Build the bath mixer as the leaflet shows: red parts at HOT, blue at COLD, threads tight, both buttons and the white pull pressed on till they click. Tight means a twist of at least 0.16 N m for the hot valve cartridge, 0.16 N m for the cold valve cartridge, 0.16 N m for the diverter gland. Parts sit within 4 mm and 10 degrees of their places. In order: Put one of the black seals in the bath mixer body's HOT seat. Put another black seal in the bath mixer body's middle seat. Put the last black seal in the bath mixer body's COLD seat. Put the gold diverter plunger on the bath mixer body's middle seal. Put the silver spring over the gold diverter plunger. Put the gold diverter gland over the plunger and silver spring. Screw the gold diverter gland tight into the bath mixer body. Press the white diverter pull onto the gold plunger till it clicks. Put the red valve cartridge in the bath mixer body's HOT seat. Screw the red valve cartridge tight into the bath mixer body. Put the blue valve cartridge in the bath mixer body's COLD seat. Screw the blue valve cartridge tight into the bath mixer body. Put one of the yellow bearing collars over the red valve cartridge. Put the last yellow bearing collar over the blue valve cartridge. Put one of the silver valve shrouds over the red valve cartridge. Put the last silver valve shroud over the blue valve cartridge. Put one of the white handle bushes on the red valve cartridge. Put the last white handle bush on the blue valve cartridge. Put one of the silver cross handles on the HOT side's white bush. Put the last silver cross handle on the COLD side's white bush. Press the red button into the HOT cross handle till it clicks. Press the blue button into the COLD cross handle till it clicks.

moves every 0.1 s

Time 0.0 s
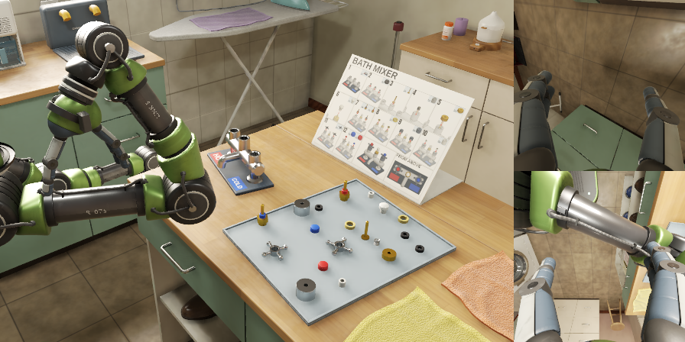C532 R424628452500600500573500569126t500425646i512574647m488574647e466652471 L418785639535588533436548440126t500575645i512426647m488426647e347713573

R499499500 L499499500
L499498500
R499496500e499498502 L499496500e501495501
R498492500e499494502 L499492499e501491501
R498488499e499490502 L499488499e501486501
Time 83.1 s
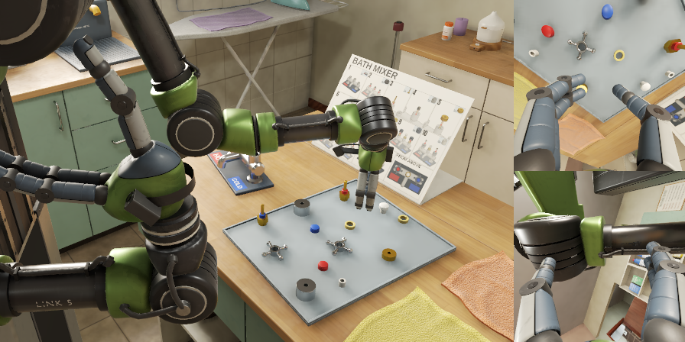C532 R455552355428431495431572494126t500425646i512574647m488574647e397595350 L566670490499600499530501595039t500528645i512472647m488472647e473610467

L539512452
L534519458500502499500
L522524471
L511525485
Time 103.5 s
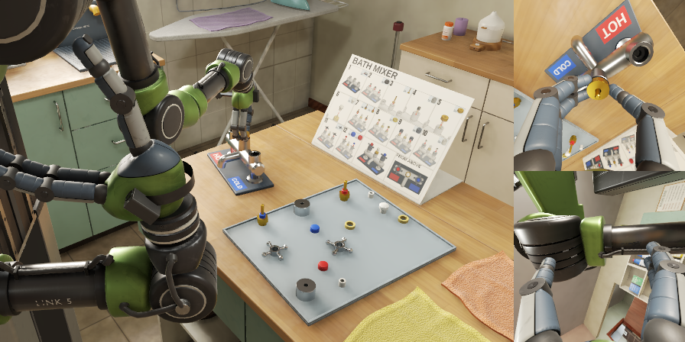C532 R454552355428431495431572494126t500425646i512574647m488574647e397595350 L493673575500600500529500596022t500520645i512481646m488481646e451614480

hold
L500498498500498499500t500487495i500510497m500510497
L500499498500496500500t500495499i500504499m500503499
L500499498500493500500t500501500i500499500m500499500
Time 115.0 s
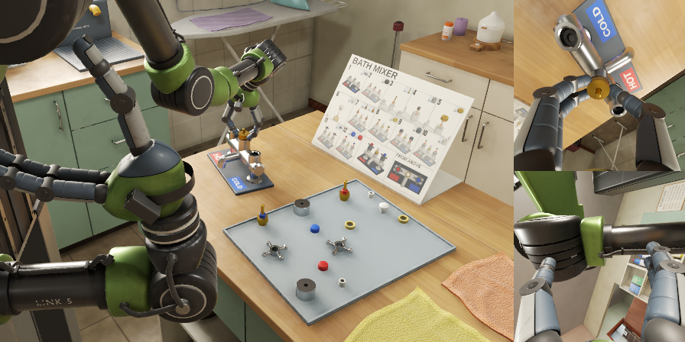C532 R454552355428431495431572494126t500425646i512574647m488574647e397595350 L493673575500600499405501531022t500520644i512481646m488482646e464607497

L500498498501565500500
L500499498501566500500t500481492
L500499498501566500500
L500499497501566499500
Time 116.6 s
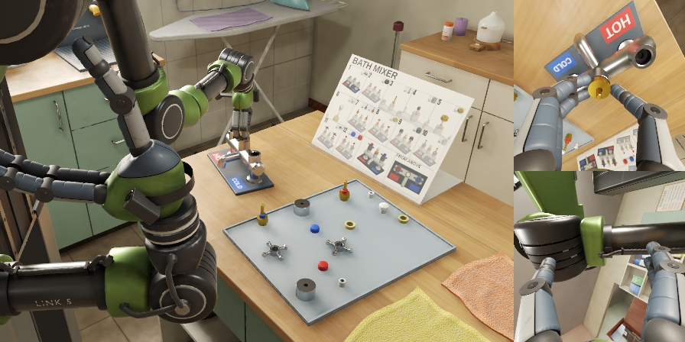C532 R454552355428431495431572494126t500425646i512574647m488574647e397595350 L493673575500600500520500598027t500524645i512480646m488480647e451614480

L498499499499453500500t500503500i500496500m500497500
L499499499500440500500i500497500
L500499500501436501500
L500499500501434501500i500498500m500497500
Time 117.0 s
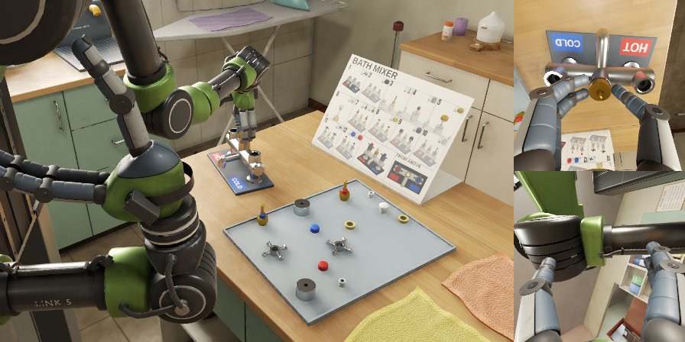C532 R454552355428431495431572494126t500425646i512574647m488574647e397595350 L493673574501600499454501589032t500526645i512476646m488478647e455613485

L500499500500434501500m500497500
L499499500500434501500m500497500
L499498499500434501500i500499500
L499498499500434501500t500501500
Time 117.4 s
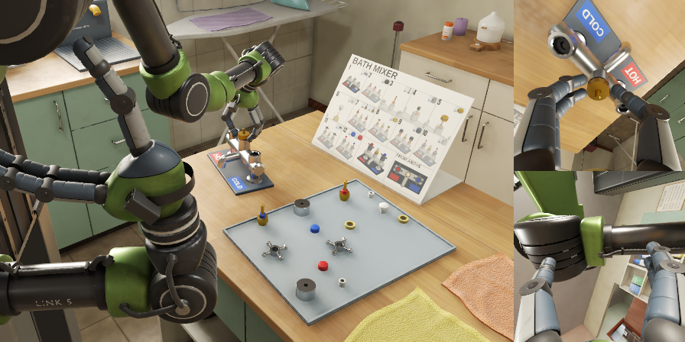C532 R454552355428431495431572494126t500425646i512574647m488574647e397595350 L493673575501600500405500531035t500526645i512475646m488475647e462608495

L499498498499437501500
L499498499499456501500
L499498499499477500500
hold
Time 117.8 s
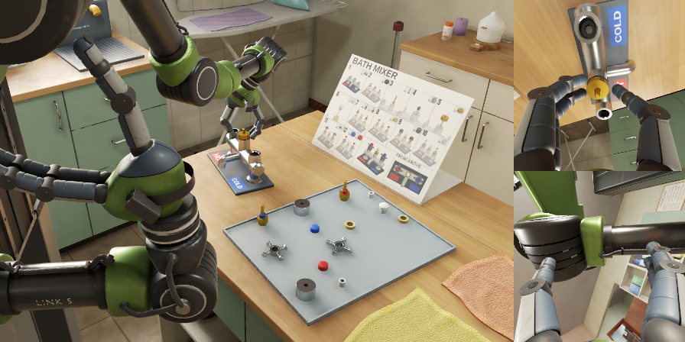C532 R454552355428431495431572494126t500425646i512574647m488574647e397595350 L492673575500600500401500483036t500527645i512475646m488474647e466604504

L500499498
hold
Lt500497500i500503500m500504500
Lt500491500i500504500m500505500
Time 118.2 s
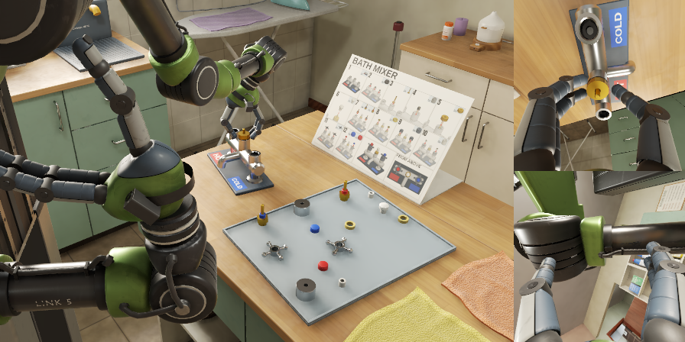C532 R454552355428431495431572494126t500425646i512574647m488574647e397595350 L493673574500600500402500483032t500526645i512476646m488476647e466604504

L499499499500502500500t500496500i500504500m500505500
L499499499500503500500t500496500i500504500m500505500
L499499499500505500500t500501500i500504500m500500499
L499499499500508500500t500497499i500502499m500504498
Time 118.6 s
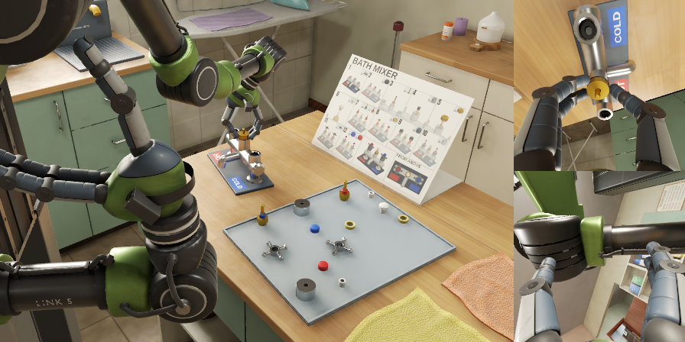C532 R454552355428431495431572494126t500425646i512574647m488574647e397595350 L493673575500600500401500486027t500522645i512479647m488478647e466604504

L499499499500513500500t500487495i500509497m500511496
L499499499500529500500t500483494i500512496m500515496
L500499499500546499500t500484494i500512496
L500499500501559499500m500514496
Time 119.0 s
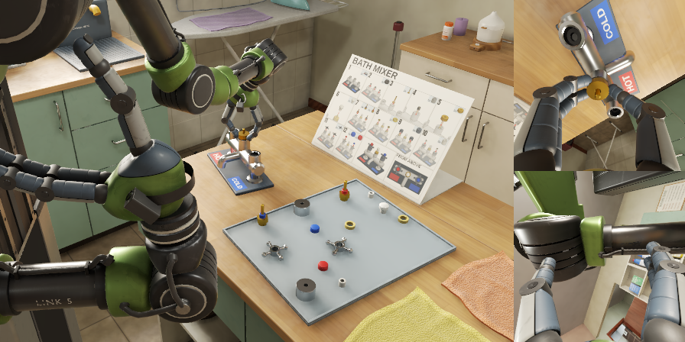C532 R454552355428431495431572494126t500425646i512574647m488574647e397595350 L493673575501600499403501523023t500520644i512481646m488479646e465606500

L500499500501563500500t500483493i500511496m500514495
L500499500501565500500t500482493i500513496m500516495
L501499499501565500500t500480492i500514495m500518494
L501499499501565499500t500479491i500515495
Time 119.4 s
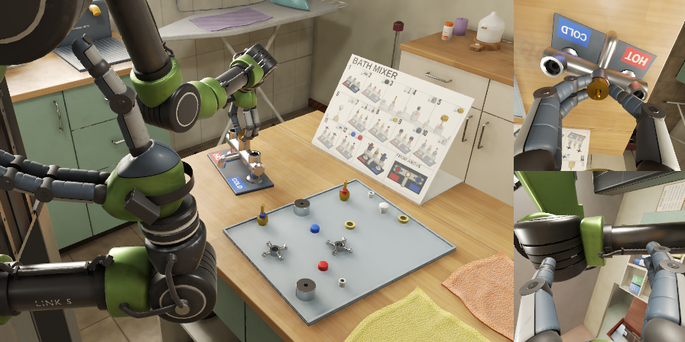C532 R454552355428431495431572494126t500425646i512574647m488574647e397595350 L493673575500600498446501584022t500520644i512481646m488480646e458611489

L501499499501565499500i500514495
L501499498501565499500t500480492m500517494
L501498498501562499500
L501498498502544499500
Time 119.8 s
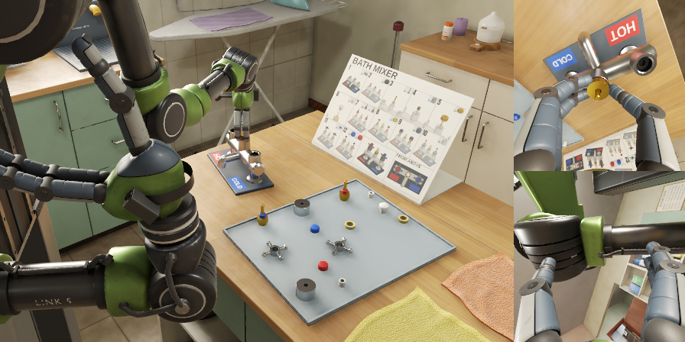C532 R454552355428431495431572494126t500425646i512574647m488574647e397595350 L493673575499600499517501599022t500520644i512482646m488480646e452614482

Lt500480492i500512495m500516494
hold
hold
hold
L501498498499498499500t500485495i500509497m500512496
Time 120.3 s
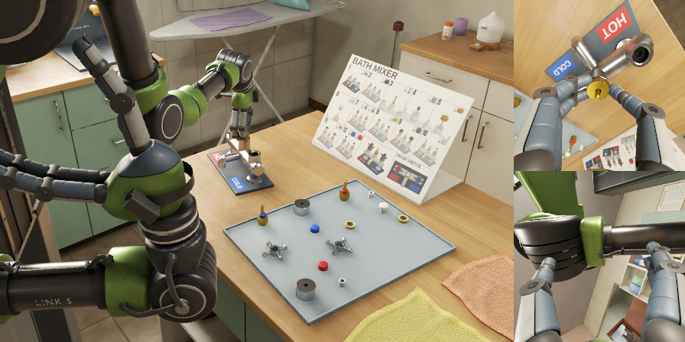C532 R454552355428431495431572494126t500425646i512574647m488574647e397595350 L493673575500600500529500596022t500520644i512482646m488480646e451614480

L501499498499497499500t500495498i500503499m500504499
L500499498499493499500t500501500i500499500m500499500
L500499497500488500500t500502500i500498500m500498500
L500499497500471500500t500503500i500497500m500497500
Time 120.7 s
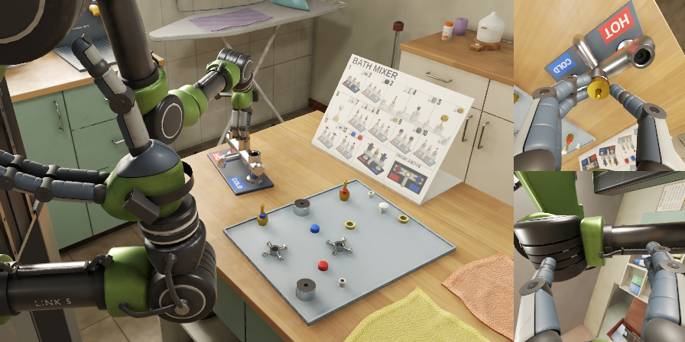C532 R454552355428431495431572494126t500425646i512574647m488574647e397595350 L493673575500600500522500597027t500523645i512480646m488478647e451614481

L500500498500453501500i500497500m500497500
L499499499500440500500
L499499500500435501500
L499499500500434500500
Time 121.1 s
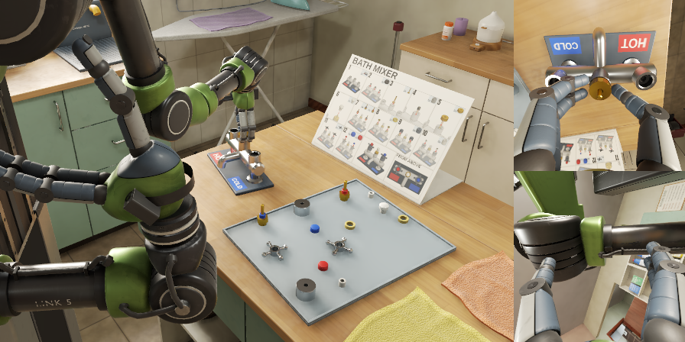C532 R454552355428431495431572494126t500425646i512574647m488574647e397595350 L493673574501600499463501593032t500525645i512477646m488476647e455613485

L500499500500434501500
L499499500500434501500
L500498499500434501500i500499500m500499500
L500498499500434501500t500501500i500498500
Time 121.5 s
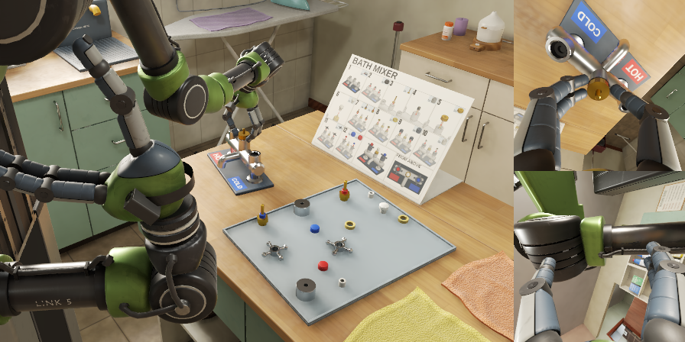C532 R454552355428431495431572494126t500425646i512574647m488574647e397595350 L493673575501600500408501540032t500525645i512477646m488475647e462608495

L500498498499438501500t500502501
L499498499499456501500
L498498499499476500500i500499501
hold
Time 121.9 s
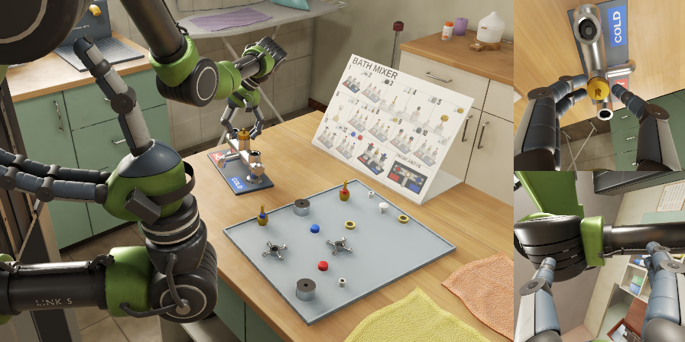C532 R454552355428431495431572494126t500425646i512574647m488574647e397595350 L493673575500600500401500484035t500527646i512475646m488475647e466604504

L499499498
hold
Lt500495500i500505500m500504500
L500499499500502500500i500506500m500505500
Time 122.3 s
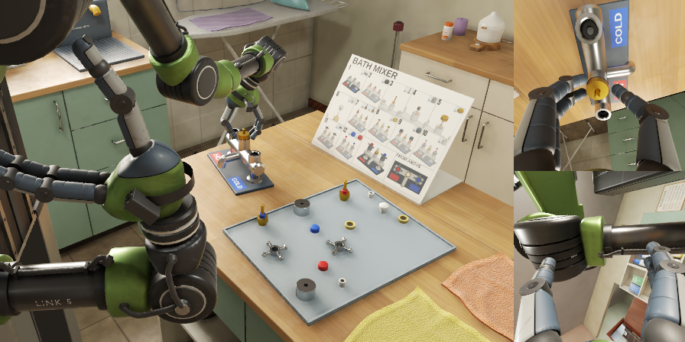C532 R454552355428431495431572494126t500425646i512574647m488574647e397595350 L493673574500600500402500482033t500526646i512475647m488475647e466603504

L500499499500503500500t500495500i500506500m500505500
L500499499500504500500t500495500i500505500m500501500
L499499499500505500500t500494498i500505498m500505498
L499499499500507500500t500486494i500510496m500511496
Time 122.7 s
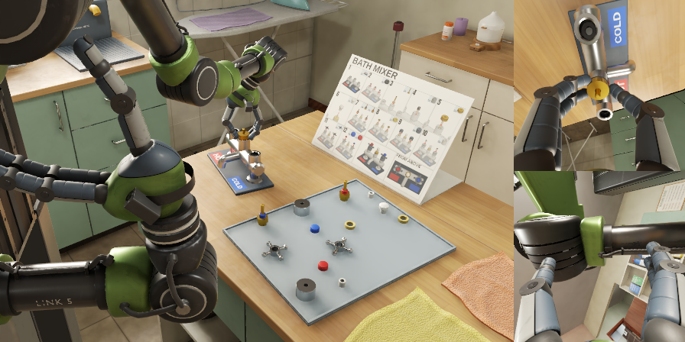C532 R454552355428431495431572494126t500425646i512574647m488574647e397595350 L493673574500600500401500486025t500521646i512480647m488478647e466604504

L499499499500512500500t500482492i500514495m500515495
L500499499500529500500t500484493i500513495
L500499500500546499500t500483493i500515495m500516495
L500499500500559499500t500482493
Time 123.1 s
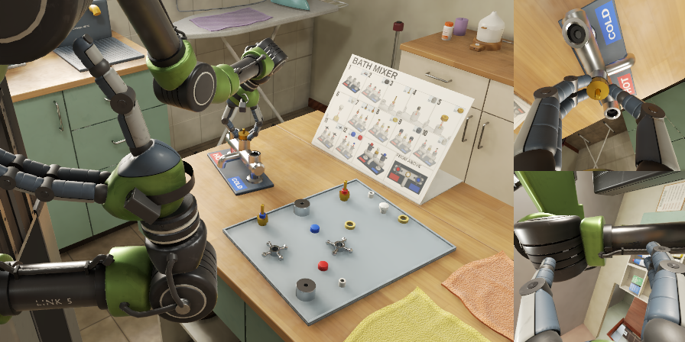C532 R454552355428431495431572494126t500425646i512574647m488574647e397595350 L493673575500600499401501514022t500520645i512481646m488480646e465606500

L500498499501564500500
L500498499501565500500
L501499499501565500500
L501499499501565499500
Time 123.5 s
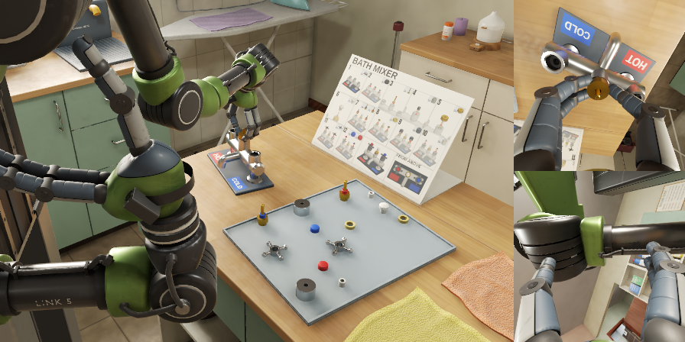C532 R454552355428431495431572494126t500425646i512574647m488574647e397595350 L493673575500600498438501578022t500520645i512482646m488480646e458611489

L501499499501566499500
L501499498501566499500
L501498498502562499500t500482493i500513495m500513495
L501498498502543499500
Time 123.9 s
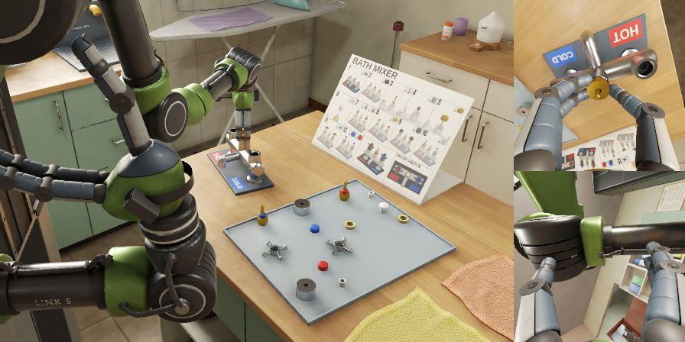C532 R454552355428431495431572494126t500425646i512574647m488574647e397595350 L493673575499600499509501600022t500520645i512482646m488481646e452614482

L501498498501523498500
hold
L501498498500502499500
hold
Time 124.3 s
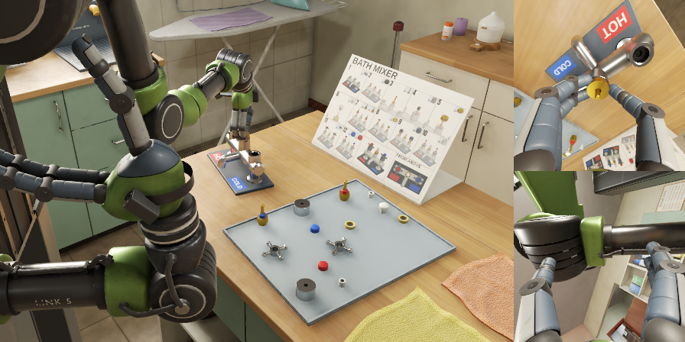C532 R454552355428431495431572494126t500425646i512574647m488574647e397595350 L493673575500600500529500596022t500520645i512482646m488480646e451614481

hold
L500499498500498499500t500486495i500510497m500510497
L500499498500496499500t500495499i500503499m500503499
L500498498500493499500t500501500i500499500m500499500
L500499498500488500500t500502500i500498500m500498500
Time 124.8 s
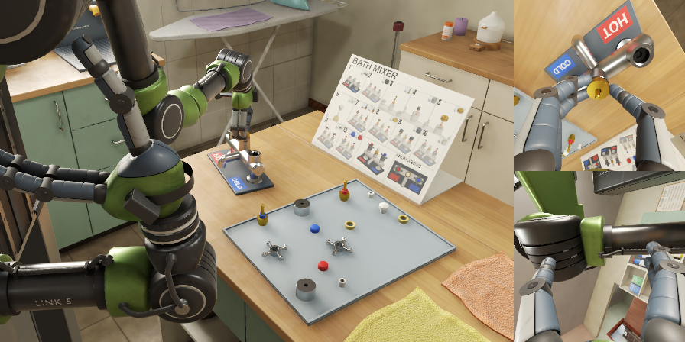C532 R454552355428431495431572494126t500425646i512574647m488574647e397595350 L493673575500600500526500597025t500522645i512481646m488479646e451614480

L500499498499471500500t500503500i500497500m500497500
L500500498499454500500t500503500i500496500m500497500
L500499499500440500500i500497500
L499499499500435501500t500501499
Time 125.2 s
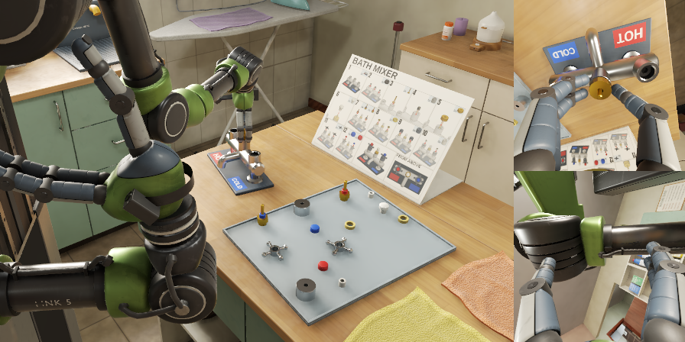C532 R454552355428431495431572494126t500425646i512574647m488574647e397595350 L493673574501600499482501598032t500526645i512477646m488476646e453613483

L499498500500434501500
L499499500500434501500
L500499500500434501500i500498500m500499500
L500499499500434501500t500501501
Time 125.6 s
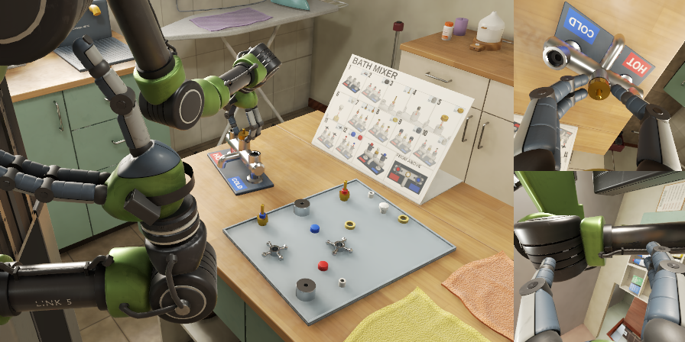C532 R454552355428431495431572494126t500425646i512574647m488574647e397595350 L493673575501600500418501557033t500526644i512476646m488475646e461610492

L500498499499434501500m500499500
L499498498499437501500
L499498499499456501500
L498498499499477501500
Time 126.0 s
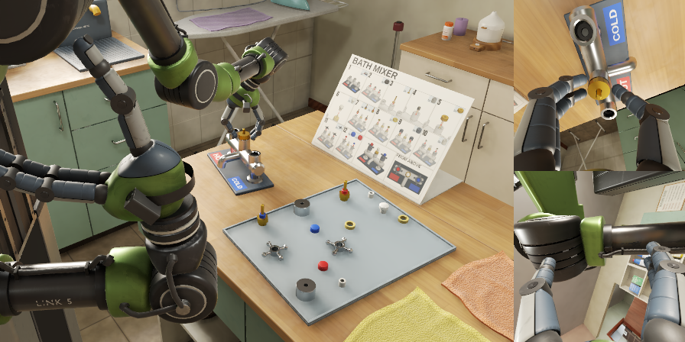C532 R454552355428431495431572494126t500425646i512574647m488574647e397595350 L493673575500600500401500489035t500527645i512474647m488475646e466604503

L499499499
L499499498
hold
Lt500496500i500504500m500504500
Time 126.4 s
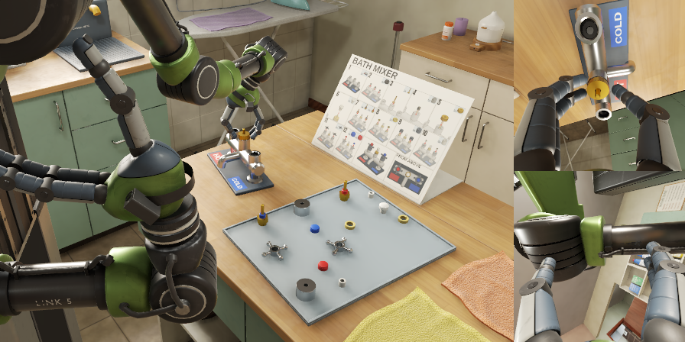C532 R454552355428431495431572494126t500425646i512574647m488574647e397595350 L493673574500600500402500483035t500527645i512474647m488475646e467603504

Lt500495500i500505500
L500499499500502499500t500495500i500505500m500505500
L500499499500503499500t500495500i500505500m500505500
L499499499500505500500t500498500i500504500m500505500
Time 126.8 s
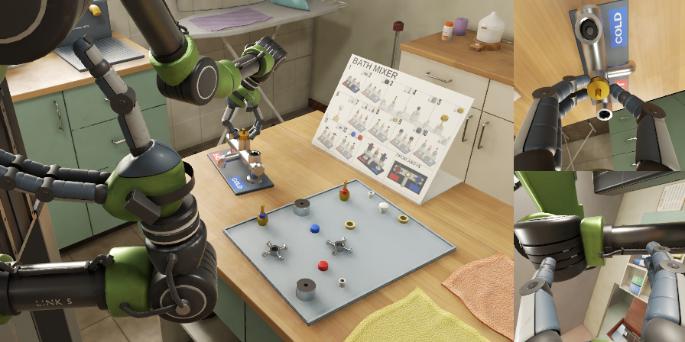C532 R454552355428431495431572494126t500425646i512574647m488574647e397595350 L493673575500600500401500484026t500522646i512479647m488479647e467604504

L499499499500507500500t500495498i500503499m500503499
L499499499500513500500t500487495i500509497m500509497
L500499499500529500500t500480491i500515494m500515494
L500499499501546500500t500482493i500514495m500514495
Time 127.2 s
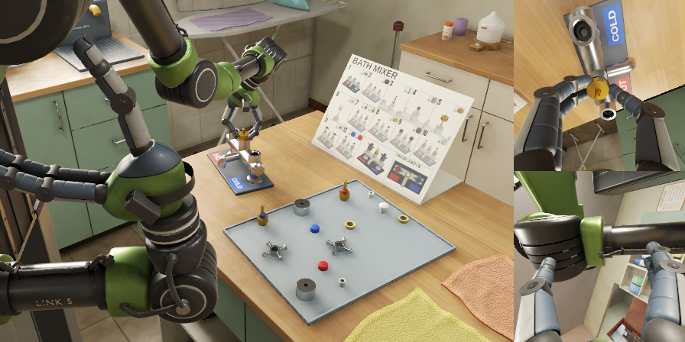C532 R454552355428431495431572494126t500425646i512574647m488574647e397595350 L493673575500600499400500499022t500520645i512481646m488480646e466605502

L500499499501559500500i500514495m500514495
L500498499501564499500t500482493
L500498499501565500500
L501499499501565500500
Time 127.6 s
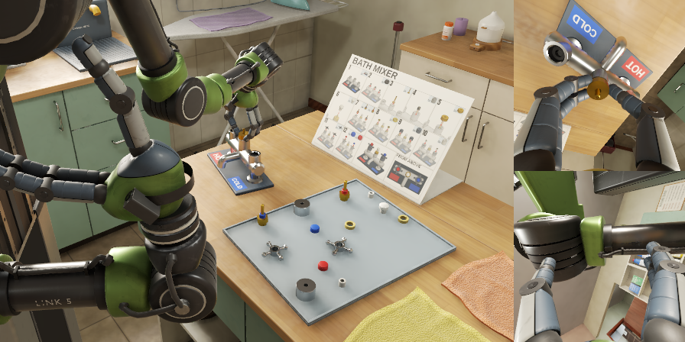C532 R454552355428431495431572494126t500425646i512574647m488574647e397595350 L493673575500600499424501565022t500520645i512481646m488480646e460610491

L501499498501566500500
L501498498501566499500
L500498498501566499500
L500498498501562499500
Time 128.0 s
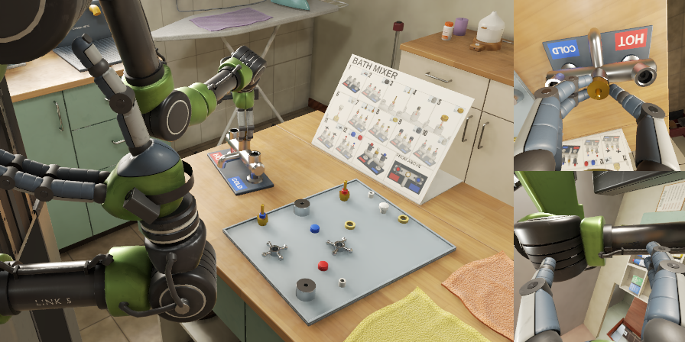C532 R454552355428431495431572494126t500425646i512574647m488574647e397595350 L493673575500600498491501600022t500520645i512482646m488481646e453613483

L500498498502544499500
hold
hold
hold
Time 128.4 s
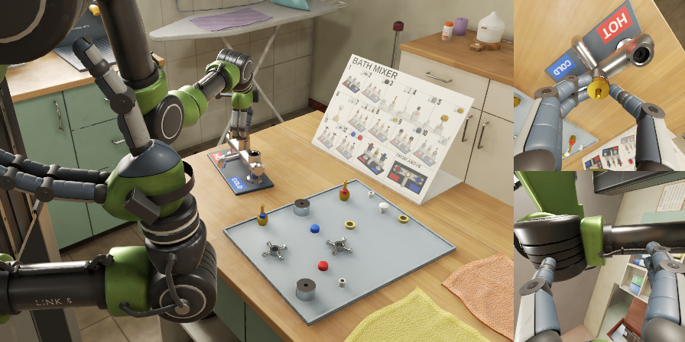C532 R454552355428431495431572494126t500425646i512574647m488574647e397595350 L493673575500600500529500596022t500520645i512482646m488481646e451614480

hold
L500498498499499499500t500486495i500509497m500510497
L500498498499497499500t500495499i500503499m500503499
L500498498499493500500t500501500i500499500m500499500
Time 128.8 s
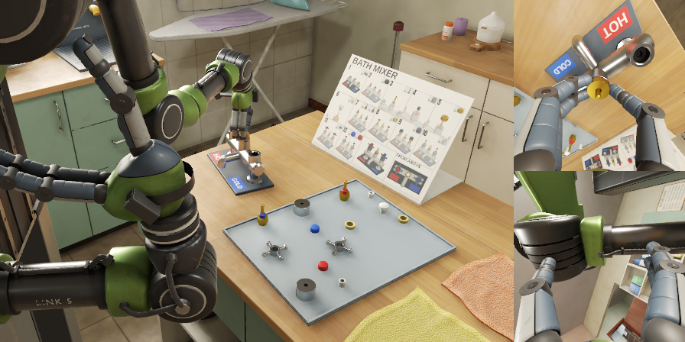C532 R454552355428431495431572494126t500425646i512574647m488574647e397595350 L493673575500600500527500596023t500521645i512481646m488480646e451614480

L500498498500488500500t500502500i500498500m500498500
L500499498500471500500t500503500i500497500m500497500
L499499498500454500500t500503500i500496500m500496500
L499499499500440500500t500502499
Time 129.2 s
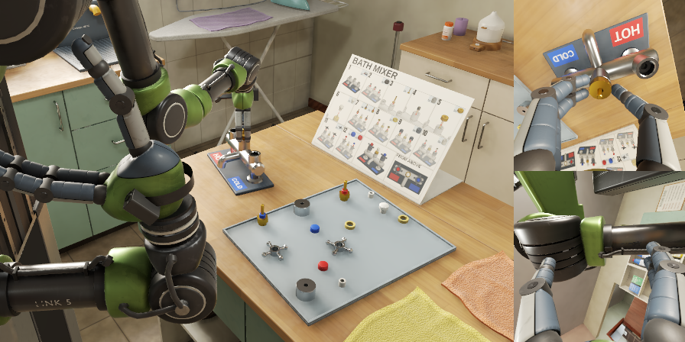C532 R454552355428431495431572494126t500425646i512574647m488574647e397595350 L493673574501600499491501600031t500526645i512478646m488477646e452614481

L499499500500435501500
L500499501500434501500
L500499500500434501500
L500498500500434501500t500500501i500498500m500499500
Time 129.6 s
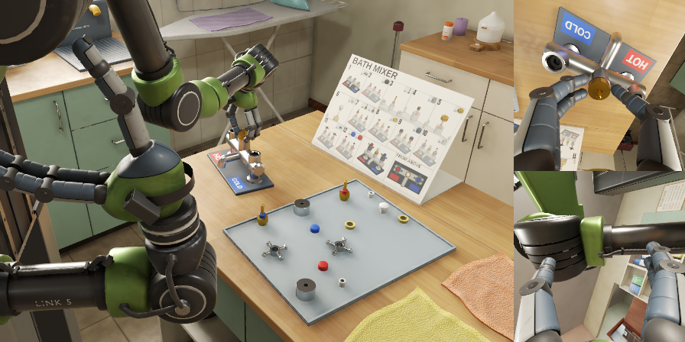C532 R454552355428431495431572494126t500425646i512574647m488574647e397595350 L493673575501600500424501565033t500526644i512476646m488475646e459611489

L499498499500434501500t500501501
L499498499499434501500
L499499498499437501500
L499498498499455501500
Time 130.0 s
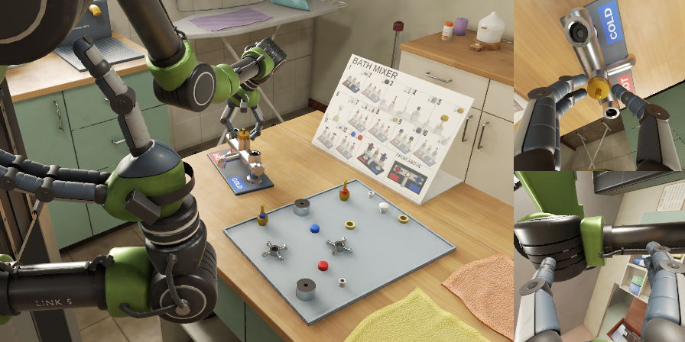C532 R454552355428431495431572494126t500425646i512574647m488574647e397595350 L493673575500600500400500494035t500527645i512475646m488475646e465605501

hold
hold
hold
hold
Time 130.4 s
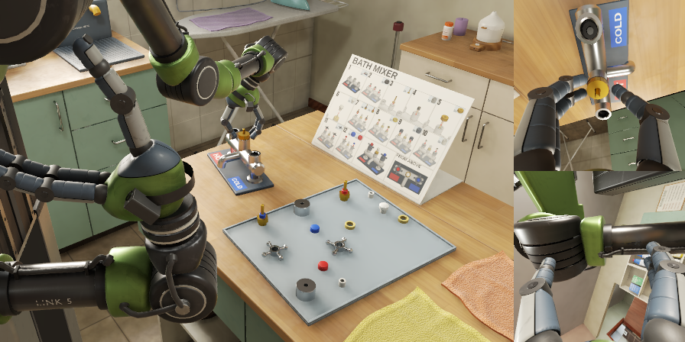C532 R454552355428431495431572494126t500425646i512574647m488574647e397595350 L493673574500600500402500482035t500527645i512475646m488475646e467603504

L500500499500501499500t500496500i500504500m500504500
L500500499500502499500t500495500
L499500499500504500500i500504500m500505500
L499499499500505500500t500495500i500504500m500505500
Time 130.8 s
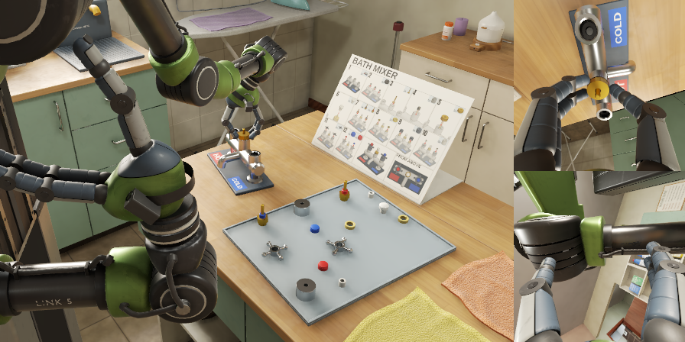C532 R454552355428431495431572494126t500425646i512574647m488574647e397595350 L493673574500600500401500485027t500522645i512478646m488478647e466604504

L499499499500508500500t500496500i500504500m500499500
L499499499500512500500t500499500i500501500m500501500
L499499499500529500500t500491497i500506498m500508498
L500499500501546500500t500484493i500512495m500515495
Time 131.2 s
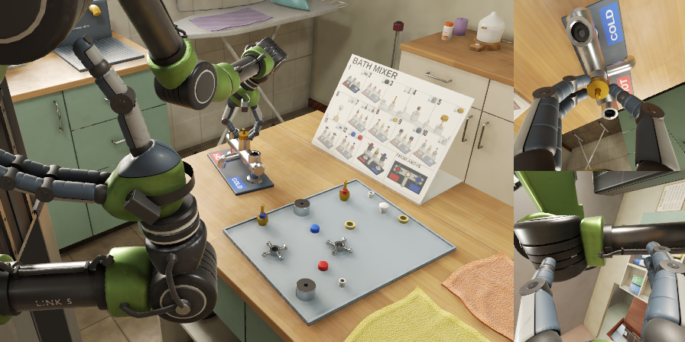C532 R454552355428431495431572494126t500425646i512574647m488574647e397595350 L493673575500600499400500506024t500520645i512480646m488479647e466605502

L499499500501559500500t500486494i500511496m500512496
L500498500501563500500t500486494m500512496
L500498500501565500500t500484494i500511497m500513496
L500498499501565499500t500486495m500512496
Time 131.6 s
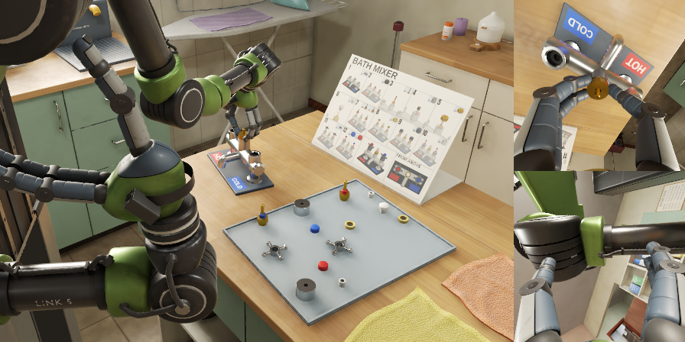C532 R454552355428431495431572494126t500425646i512574647m488574647e397595350 L493673575500600499431501572022t500520645i512481646m488480646e460610491

L500498499501565499500t500483493i500512496m500514495
L500498499501565499500t500482492i500513495m500515494
L500498499501565499500m500515495
L500498499502562499500
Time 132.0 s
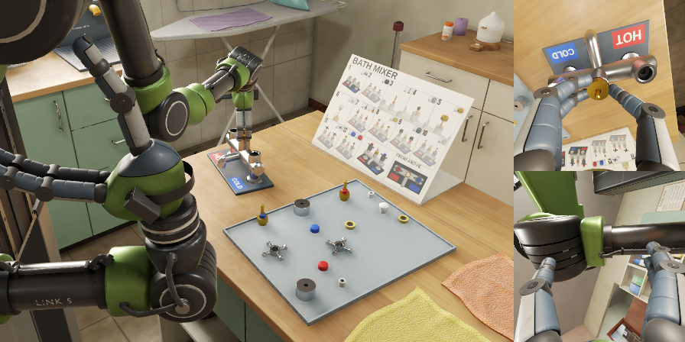C532 R454552355428431495431572494126t500425646i512574647m488574647e397595350 L492673575499600498500502600021t500520644i512483645m488480646e453613483

L501498499502544499500t500481492i500512496
Lt500480492i500510497m500517494
L501499499501508499500i500512496m500516494
L500499499i500513495
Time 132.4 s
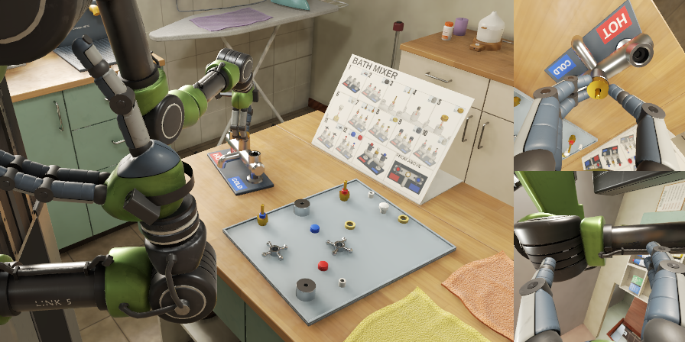C532 R454552355428431495431572494126t500425646i512574647m488574647e397595350 L493673575500600500528500596022t500520644i512481646m488480646e451614480

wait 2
Lt500486495i500510497m500512496
Lt500495499i500504499m500504499
Lt500501500i500499500m500499500
Lt500502500i500498500m500498500
Lt500503500i500497500m500497500
Lt500503500i500497500m500497500
hold
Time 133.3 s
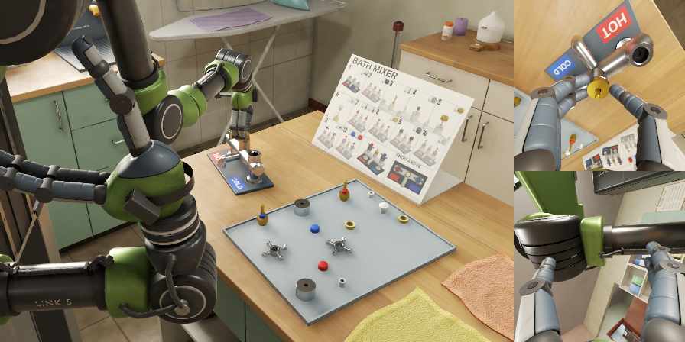C532 R454552355428431495431572494126t500425646i512574647m488574647e397595350 L493673575500600500529500596030t500524645i512477646m488476647e450614480

Li500498500m500498500
L500498499t500501500i500498500
L500490498t500502501m500499500
L502481497i500498501m500499500
L510470493499501500500
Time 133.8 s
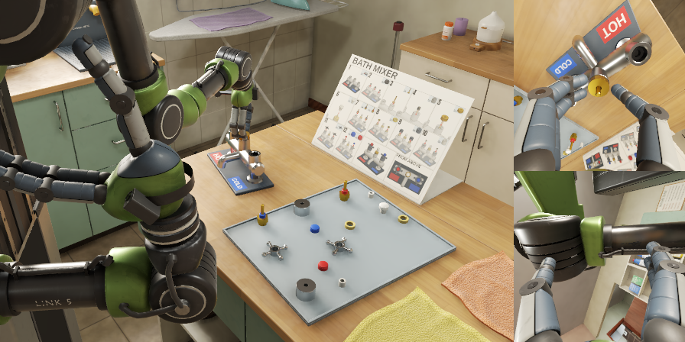C532 R454552355428431495431572494126t500425646i512574647m488574647e397595350 L493670575501600500529500596034t500526646i512475646m488475647e450614480

L520466487499502500500
L533474479500507500500
L543488472500512500500
L551500467500514500500
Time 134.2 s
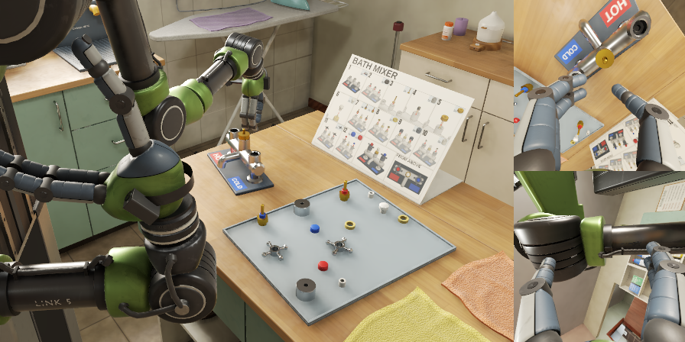C532 R454552355428431495431572494126t500425646i512574647m488574647e397595350 L503662569500600500535500594036t500527646i512474647m488474647e452614479

L555504465500514500500
L557506464500514500500
L557506464500514500500
L558507464499514499500
